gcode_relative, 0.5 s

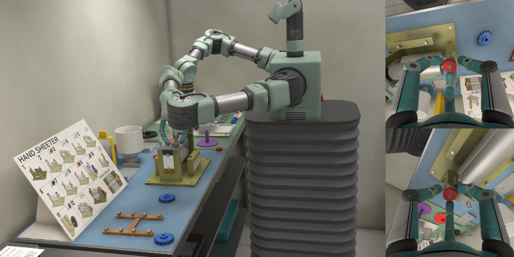R 451 -9 167, 0 0 -100, 99 11 0, 37, tips 0 -26 146, 23 13 147, -23 13 147. L 451 192 169, 0 0 -100, -37 93 0, 37, tips 0 27 147, 23 -13 146, -23 -13 147. Base. Camera -42 1666 669, 26 -92 -28, -96 -26 -7

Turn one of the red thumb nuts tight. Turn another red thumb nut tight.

T1 G91 G1 X-0.3 Y-0.2 Z-0.2 A0.0 B0.1 C18.5 S36.6
T2 G91 G1 X-0.4 Y0.1 Z0.3 A-0.2 B0.2 C18.8 S37.1
